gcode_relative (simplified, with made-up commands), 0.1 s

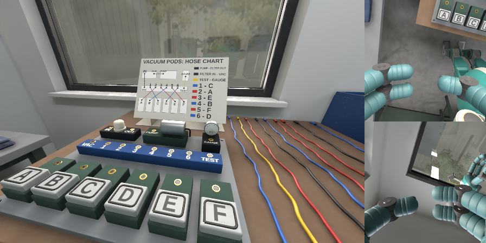R 424 127 527, 21 95 22, -88 28 -38, 14, tips 0 -16 129, 12 15 130, -12 15 130. L 297 404 494, 0 0 -100, 0 -100 0, 25, tips 0 22 129, 12 -21 131, -12 -21 131. Base. Head 0 23. Camera 201 0 250, 92 0 -39, 0 -100 0

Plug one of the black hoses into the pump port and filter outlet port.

T1 G91 G1 X-15.4 Y-12.2 Z-6.9 A-1.7 B-6.9 C3.1 S14.5
T2 G91 G1 X0.0 Y0.0 Z0.0 A0.0 B0.0 C0.0 S25.3
